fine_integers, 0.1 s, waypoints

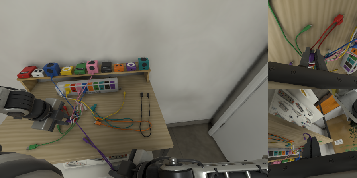R 178 130 81, -5 72 -70, -100 -7 0, 2. L 254 426 59, 36 2 -93, 89 27 36, 17. Base. Head 25 42. Camera 116 36 506, 67 31 -67, 42 -91 0
17847,12993,8087,-18177,16998,7697,239,25389,42617,5861,17059,22654,3463,1652,0,0,0,4351,7344

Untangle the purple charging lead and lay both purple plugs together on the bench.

17341,12427,8187,-18201,17052,7586,15,24845,42300,5944,16840,22260,3496,5,7,-10,-3,4240,7316
